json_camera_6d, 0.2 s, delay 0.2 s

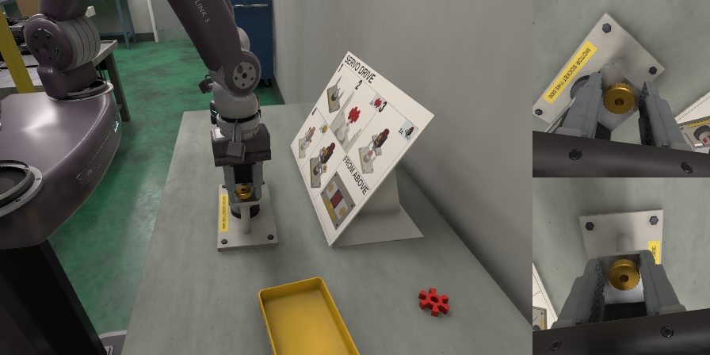R -40 25 636, 3 83 55, -98 13 -15, 38. L -61 -59 766, 3 83 55, 80 -35 49, 38. Base. Camera 489, -4 -83 -55
{"right": {"position": [-0.040, 0.025, 0.636], "rotation": [0.195, 0.535, -0.822, -0.980, 0.134, -0.145], "gripper": 0.038}, "left": {"position": [-0.061, -0.059, 0.766], "rotation": [-0.604, -0.426, 0.673, 0.796, -0.354, 0.491], "gripper": 0.038}, "base": [0.000, 0.000, 0.000]}

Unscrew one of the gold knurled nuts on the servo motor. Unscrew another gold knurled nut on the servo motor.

{"right": {"position": [-0.047, 0.024, 0.637], "rotation": [-0.650, 0.433, -0.624, -0.759, -0.339, 0.556], "gripper": 0.000}, "left": {"position": [-0.054, -0.060, 0.766], "rotation": [0.329, -0.533, 0.780, 0.944, 0.160, -0.289], "gripper": 0.038}, "base": [0.000, 0.000, 0.000]}
